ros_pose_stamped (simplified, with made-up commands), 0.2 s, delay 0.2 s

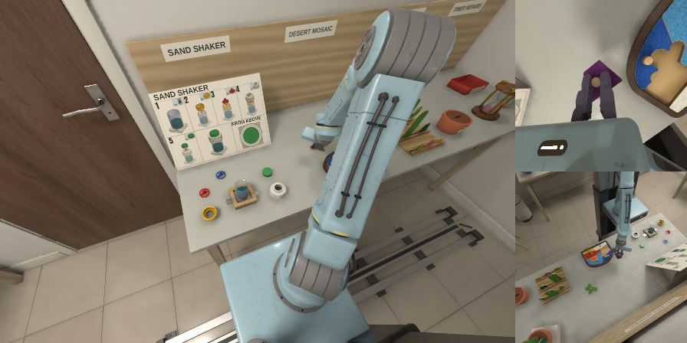R 452 -289 80, 35 -30 -89, -73 -68 -5, 12. Base. Camera 10 157 649, 57 -22 -79, -37 -93 0
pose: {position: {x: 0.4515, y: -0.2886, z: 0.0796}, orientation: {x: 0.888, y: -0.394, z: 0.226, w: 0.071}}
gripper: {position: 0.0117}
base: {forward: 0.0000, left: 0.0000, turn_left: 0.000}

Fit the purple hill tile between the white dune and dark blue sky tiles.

pose: {position: {x: 0.4208, y: -0.2964, z: 0.0792}, orientation: {x: 0.818, y: -0.519, z: 0.216, w: 0.123}}
gripper: {position: 0.0091}
base: {forward: 0.0000, left: -0.0001, turn_left: 0.000}
